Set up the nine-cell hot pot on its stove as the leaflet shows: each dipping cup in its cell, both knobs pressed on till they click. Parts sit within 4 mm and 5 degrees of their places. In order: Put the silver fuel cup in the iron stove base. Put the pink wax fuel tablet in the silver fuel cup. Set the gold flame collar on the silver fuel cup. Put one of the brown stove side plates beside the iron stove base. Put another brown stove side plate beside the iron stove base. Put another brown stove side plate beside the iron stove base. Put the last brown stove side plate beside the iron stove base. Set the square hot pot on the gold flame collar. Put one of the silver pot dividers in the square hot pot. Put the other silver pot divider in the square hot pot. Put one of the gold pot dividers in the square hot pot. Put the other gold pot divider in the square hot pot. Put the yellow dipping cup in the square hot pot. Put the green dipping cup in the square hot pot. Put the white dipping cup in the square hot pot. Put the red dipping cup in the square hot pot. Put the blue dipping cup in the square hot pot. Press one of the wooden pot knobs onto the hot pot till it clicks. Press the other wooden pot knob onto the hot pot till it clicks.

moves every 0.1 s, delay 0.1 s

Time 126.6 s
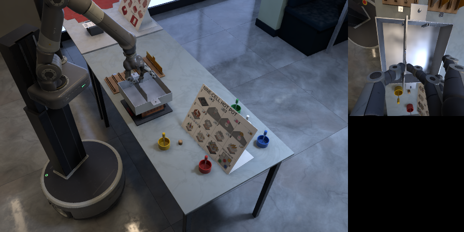C547 R445791597509599505586489549000t500487675i530599675m500508678r470595677e371652575

R499501500
R500502500
R500503500
R500502500
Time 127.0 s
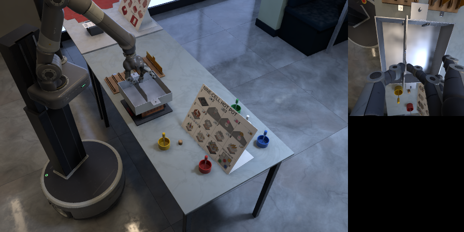C547 R444792597510599505586489549000t500487675i530599675m500508678r470595677e371652575

R500502500
R500502499
R500502499
R499502500
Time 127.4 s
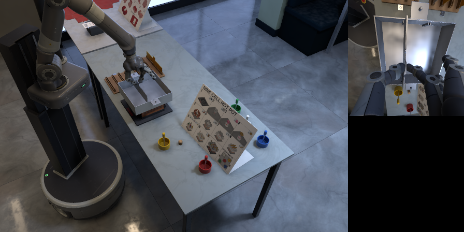C547 R444793597510599505586489549000t500487675i530599675m500508678r470595677e372652575

hold
hold
R500500500
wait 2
R500500499
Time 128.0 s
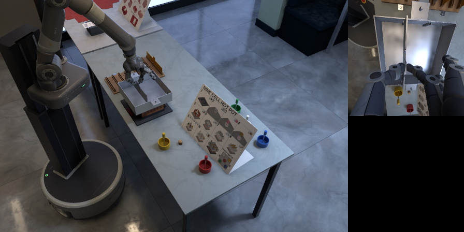C547 R444794597510599505586489549000t500487675i530599675m500508678r470595677e373652575

R500503499501500500500
R500509499
R500514500e511504506
R500518500e513506508
